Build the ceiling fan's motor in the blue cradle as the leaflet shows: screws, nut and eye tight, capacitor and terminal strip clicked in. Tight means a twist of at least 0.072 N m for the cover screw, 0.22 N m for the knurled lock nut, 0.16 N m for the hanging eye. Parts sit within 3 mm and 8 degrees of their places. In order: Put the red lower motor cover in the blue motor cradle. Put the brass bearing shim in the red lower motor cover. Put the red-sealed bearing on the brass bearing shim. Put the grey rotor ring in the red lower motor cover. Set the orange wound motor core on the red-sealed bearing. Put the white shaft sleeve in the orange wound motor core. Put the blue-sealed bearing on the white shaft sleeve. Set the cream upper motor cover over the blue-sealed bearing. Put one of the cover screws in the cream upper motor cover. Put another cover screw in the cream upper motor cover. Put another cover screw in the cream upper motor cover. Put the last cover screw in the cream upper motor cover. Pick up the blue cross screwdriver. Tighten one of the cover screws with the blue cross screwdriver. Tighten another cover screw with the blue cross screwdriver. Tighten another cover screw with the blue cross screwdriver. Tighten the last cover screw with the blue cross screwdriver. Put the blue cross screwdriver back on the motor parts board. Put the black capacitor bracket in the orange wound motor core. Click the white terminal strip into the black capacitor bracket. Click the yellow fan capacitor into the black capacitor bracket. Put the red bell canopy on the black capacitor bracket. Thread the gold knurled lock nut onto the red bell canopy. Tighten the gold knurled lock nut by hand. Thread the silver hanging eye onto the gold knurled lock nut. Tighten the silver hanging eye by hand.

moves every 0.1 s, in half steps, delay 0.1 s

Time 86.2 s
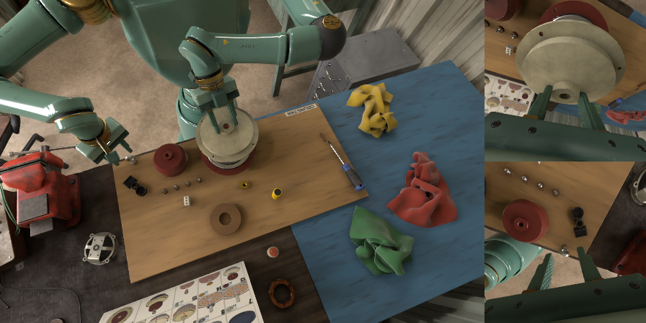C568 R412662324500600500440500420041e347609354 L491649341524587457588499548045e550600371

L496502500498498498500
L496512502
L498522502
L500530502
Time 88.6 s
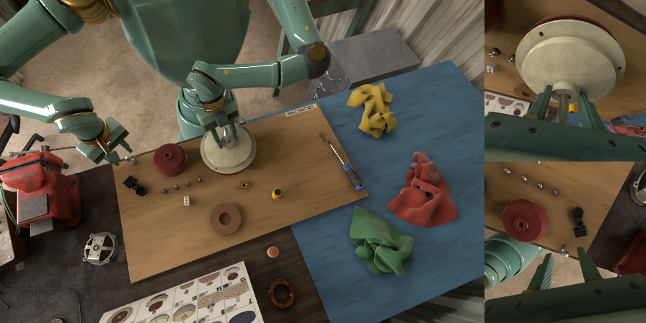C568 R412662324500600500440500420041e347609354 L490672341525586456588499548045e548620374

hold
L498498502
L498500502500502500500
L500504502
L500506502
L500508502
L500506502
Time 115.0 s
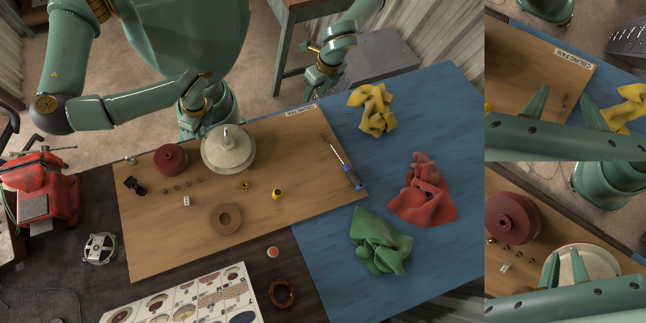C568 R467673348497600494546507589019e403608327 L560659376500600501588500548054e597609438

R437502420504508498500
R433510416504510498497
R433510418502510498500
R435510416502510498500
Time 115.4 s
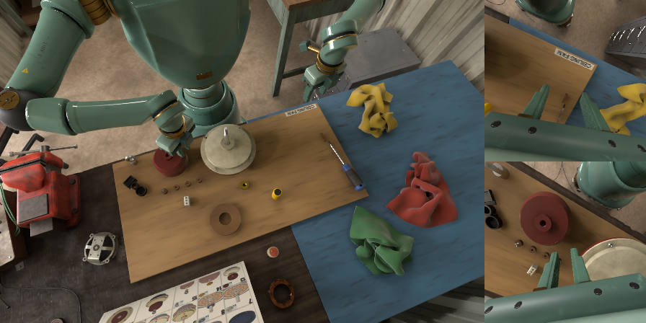C568 R453673331498600497551503586020e385607329 L560659376500600501588500548054e597610438

R435512416504510498500
R435516416504510498500
R442528428502510498500
R456550447500506500504
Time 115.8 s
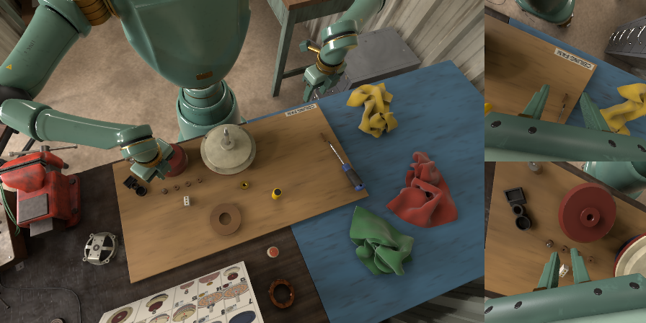C568 R439677314500600500557500582020e373608334 L560659376500600501588500548054e597609438

R475562469500504500500
R492560486
R500542498498500500497
R500520502
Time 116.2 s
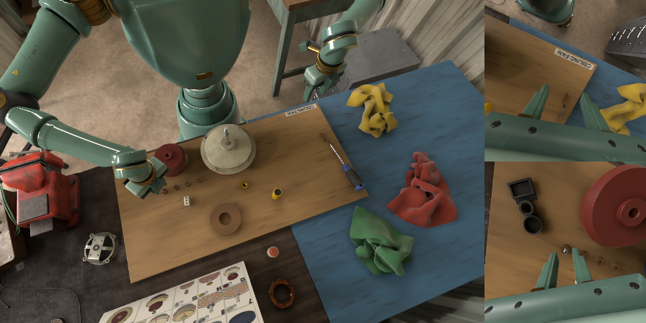C568 R434689308499600501559500581024e371614336 L560659376500600501588500548054e597610438

hold
hold
hold
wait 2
R500512500
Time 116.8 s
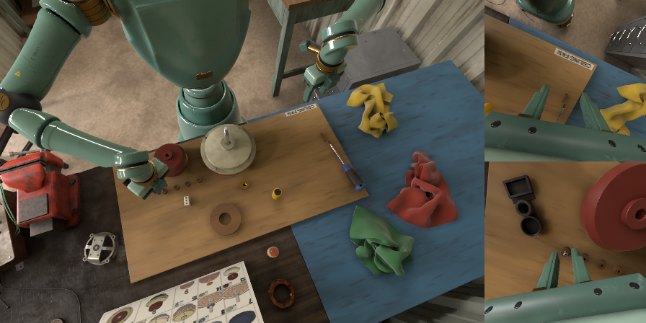C568 R434690308499600500559500581021e371615336 L560659376500600501588500548054e597609438

R500522500
R500518500
hold
hold
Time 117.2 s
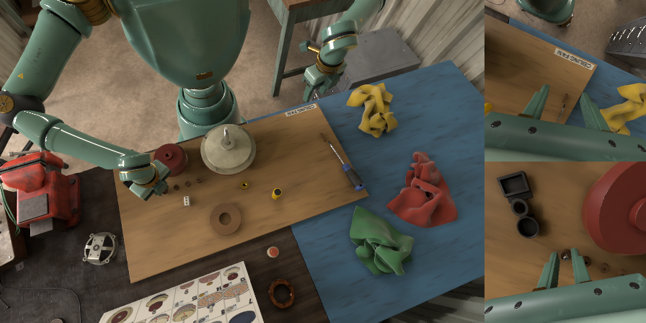C568 R434694308499600500559500581021e372616336 L560659376500600501588500548054e597610438

hold
R500500500498500500478
hold
R500500502500500500500
hold
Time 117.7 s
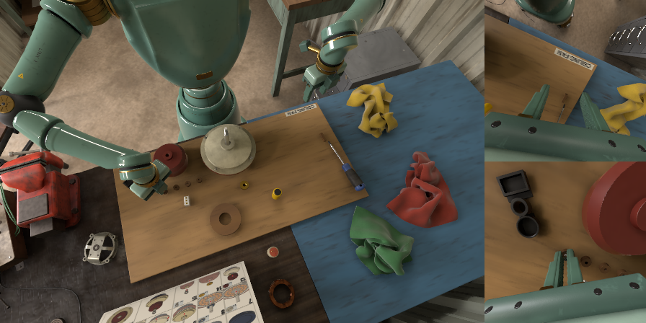C568 R434694308499600500559501581008e372617336 L560659376500600501588500548054e597609438

R500486502
R500464500
R506436506500502500500
R514416514500504500500
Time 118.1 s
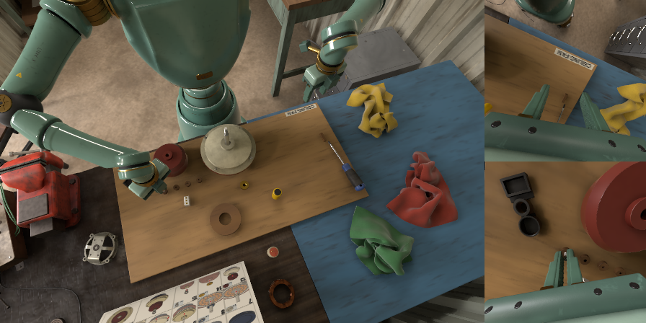C568 R434690308499600500559501581007e371615336 L560659376500600501588500548054e597610438

R531414529500516500500
R552428546502534500500
R570444560502546500500
R576454565502550500500
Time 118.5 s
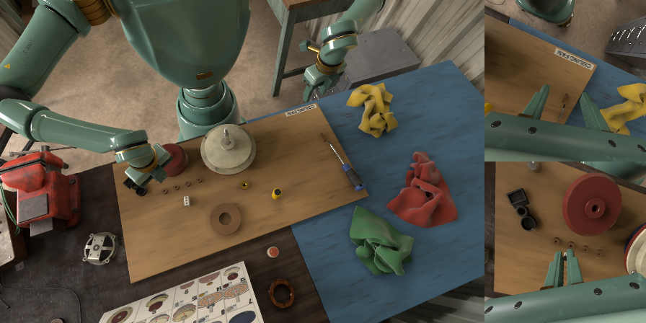C568 R441674313500600499569500572007e373607334 L560659376500600501588499548054e597609438

R578456569502550500500
R576458567500548500500
R578458567500548500500
R578458567502550498500
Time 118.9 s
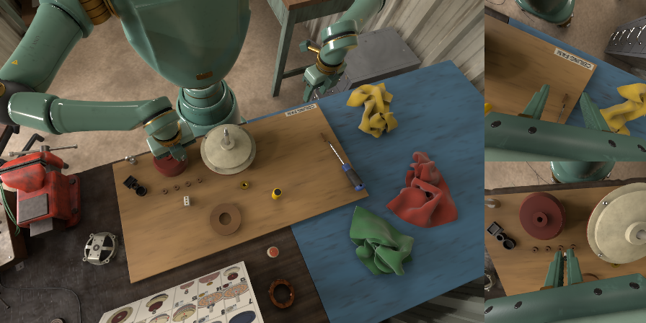C568 R458665327500600499590500543007e386599328 L560659376500600501588499548054e597610438

R578460567502550498500
R578458567500548498500e588458497
R578458567500548500500
R578458567502548500500
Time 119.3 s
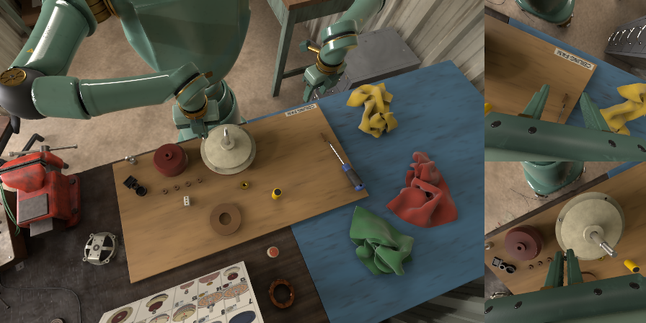C568 R475656340501600499600499509007e405589326 L560659376500600501588499548054e597610438

R578462567502552498500
R578470567500556498500
R570494562500548498500e587452537
R556532550500534498500e575468535
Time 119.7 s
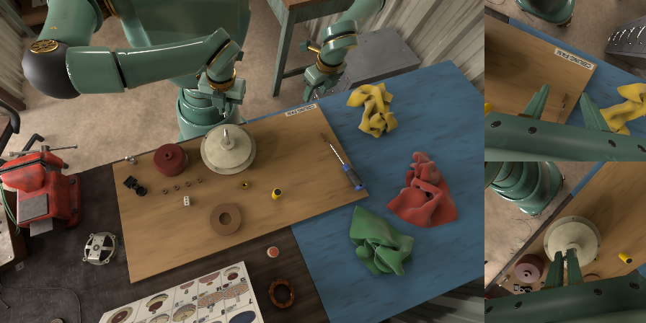C568 R492648354500600500596500472007e425578330 L560659376500600501588499548054e597610438

R537566531500520498500e559488528
R516584511e541512515
R504588500e524536501
R498590498
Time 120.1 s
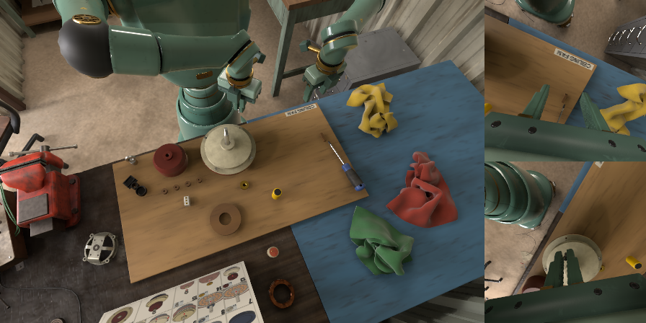C568 R500659362500600500590500456007e439575337 L560659376500600501588500548054e597609438

R498578498
R500560500
R500536500
R498516500
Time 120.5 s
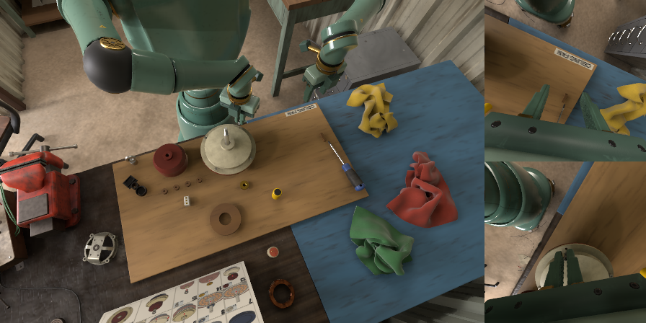C568 R500676362501600500590499456007e442585336 L560659376500600501588500548054e597609438

hold
hold
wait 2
R500502500
R500504498
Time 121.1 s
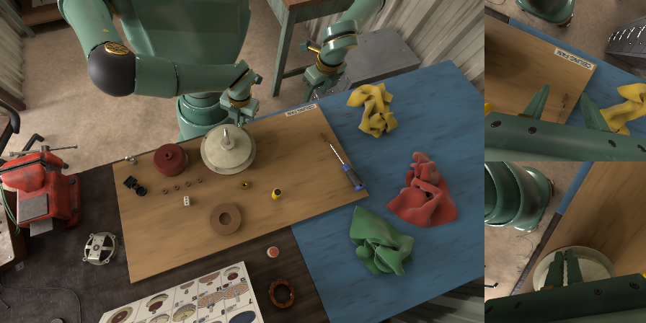C568 R500678362501600500590499456007e443586336 L560659376500600501588500548054e597609438

R500508500
R498508500
R498508502
R498508500
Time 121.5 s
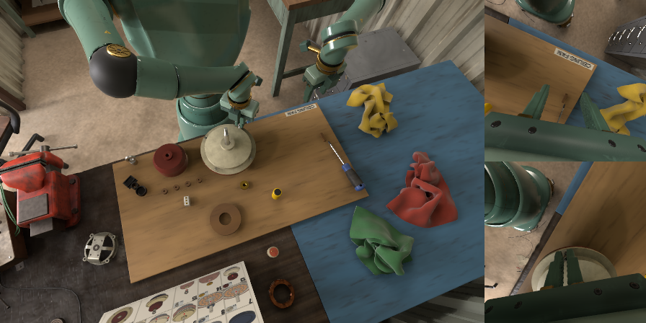C568 R500679361501600500590499456007e443587336 L560659376500600501588500548054e597609438

R500508500
R500508500
R500508500
R500510500
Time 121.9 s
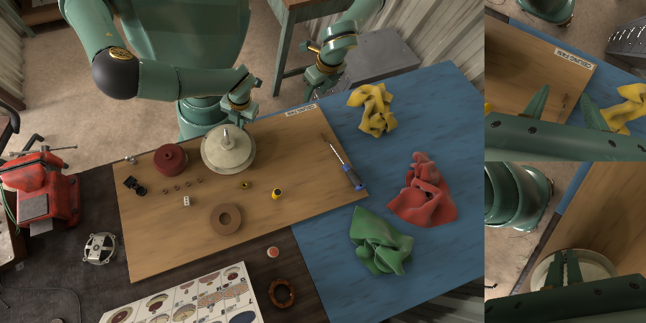C568 R500681361501600500590499456007e443589336 L560659376500600501588500548054e597609438

R500508502
R498506502
hold
hold
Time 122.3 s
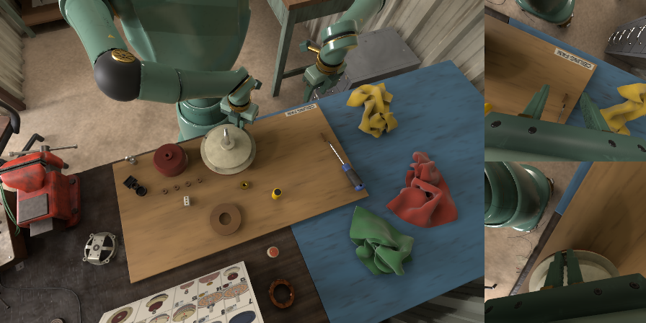C568 R500683361501600500590499456007e443590336 L560659376500600501588500548054e597609438

R500500502500500500514 L504502494500488500500
R500496502500500500512 L510506486500472500503
R500476502 L517512473500450500500
R500450500 L525518463500432500495
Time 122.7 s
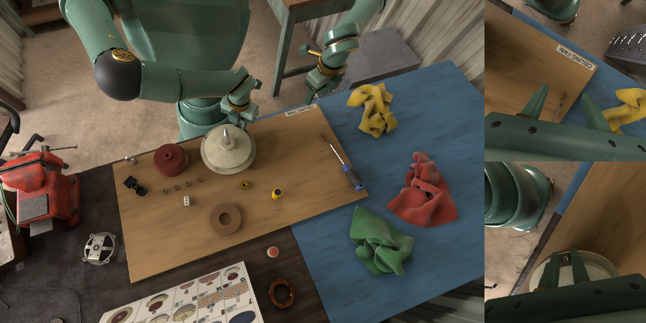C568 R500681361501600500590499456019e443589336 L562661373500600501576499565057e596610436

R498422498 L528520455500420500500
R498404496500498500500 L530522453500414498496
R496404488494482500500 L530522453498412498500
R495416478486462500504 L532522451498412498500
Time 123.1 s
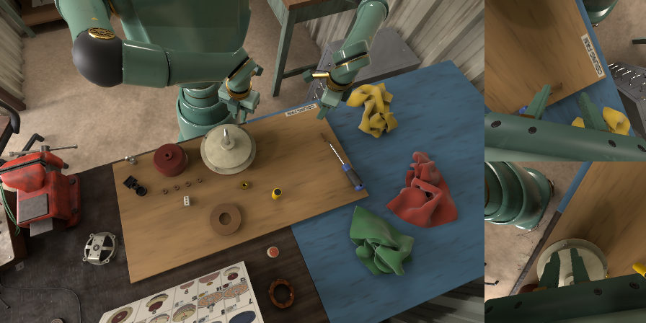C568 R500665361501600499591498458019e440579336 L567665364500600502533499594051e596611431

R495432470476440503500 L532522451498412498500
R495444466468424503503 L530522451500412500500
R497450462462416503500 L532522451498410500500
R497450460462414501503e468488491 L532522451498410498497
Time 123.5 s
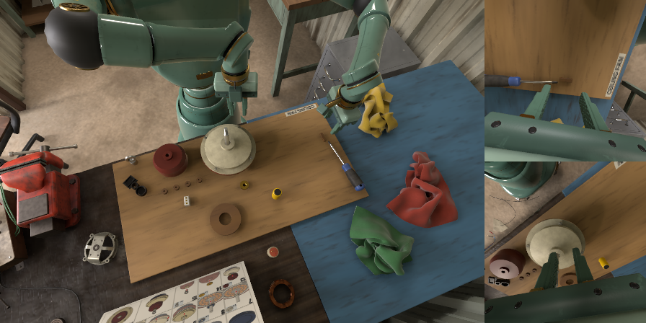C568 R499651354505598481600495504026e436570337 L574670354499600501469498595051e594613424

R497450460464414503500 L530522453500412498507
R497452460464414503500 L530520451500412498500
R501452462464414501500 L532520451498412498500
R501450466464414501505 L532522451498412498500
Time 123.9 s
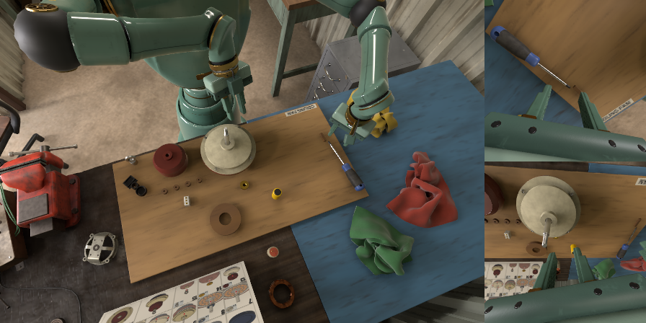C568 R499641345522590464578506563029e428568334 L581675343499600501418499557048e591615416

R499450466462416501500 L532522451498412498500
R499450468462414501503 L530522451498412500500
R501450470462414503500 L530522451498412500503
R499452470464414503500 L529524457500418498500
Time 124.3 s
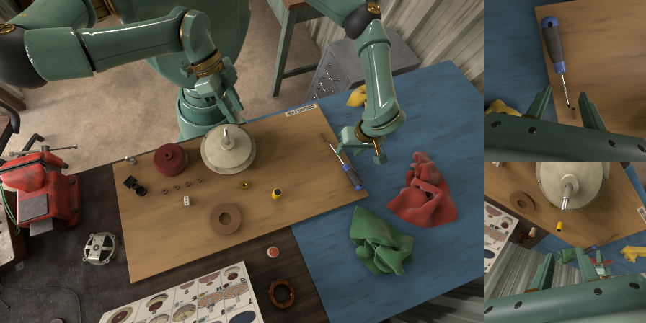C568 R499631338546580461527529592037e411572330 L588680333499600501400499496048e586616406

R499452472464414501500 L521528469500444498496
R497452474464414501505 L511530482498472498500
R497450474462412501500 L504520492498490498500
R497450476462412501503
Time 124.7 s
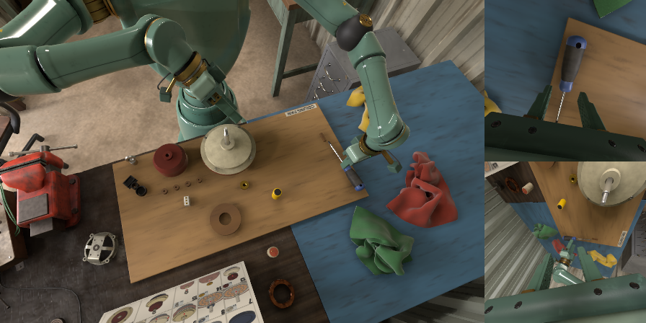C568 R498621332564573476471552580042e395580328 L591686327500600501408500461045e579618397

R495452476462412501500
R493454476462412501500
R491454476462412501500
R489456478464416501504
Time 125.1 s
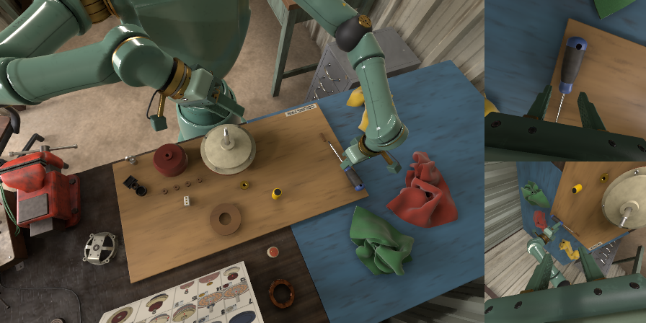C568 R496611326571571500433567532045e387585329 L591686327500600500408500461045e579618397

R491462482470426501500
R494472486476442501500
R496480492484462501500
R496488496490478500500
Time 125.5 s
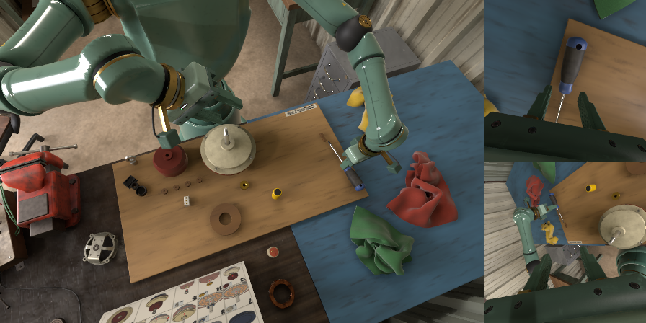C568 R495604322565574519428568483049e392587327 L591686327500600500408500461045e579618397

R496496498494490500500
hold
R500500502500500500500
R500498502
L500502502
L500518502500498500500
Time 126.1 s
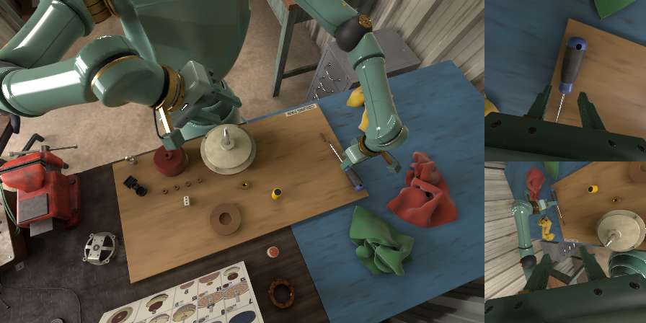C568 R494603322564574521430567476049e394587327 L591686327500600500408500461045e579618397

L498536502
L498542500
L498538500
L498522502
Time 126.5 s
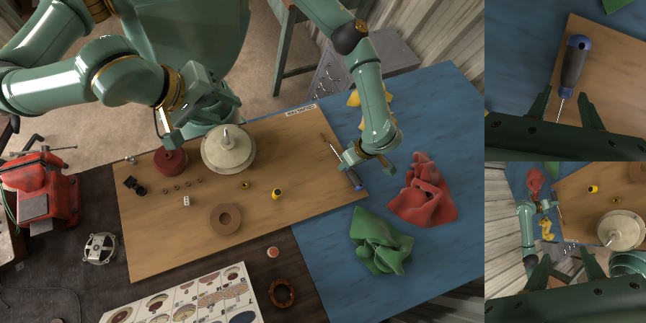C568 R494603322564574521430567476049e394587327 L591692327500600500408500460045e577621396

hold
L502498502
hold
L500500500500500502460
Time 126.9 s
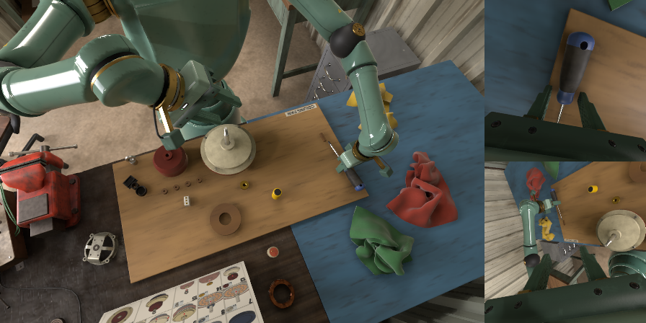C568 R494603322564574521430567476049e394587327 L591695327500600500408500461045e576623396

L500498500500500502460
L500498500500500500463
hold
R502500502 L498494502
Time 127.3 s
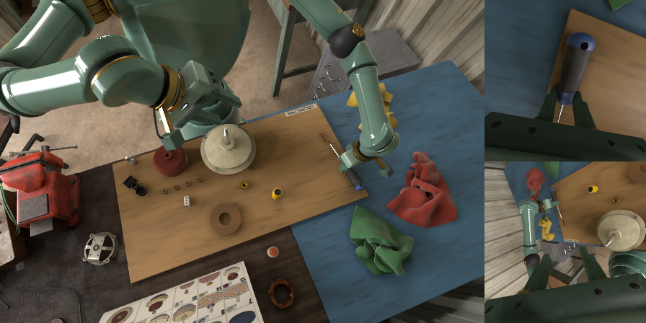C568 R494603322564574521430567476049e394587327 L591695327499600500408499460026e576623395

R508510504 L496476502
R516518507 L490454500498504500500
R520524509 L466436499488522506500
R520524509e514506498 L438428504476544511500
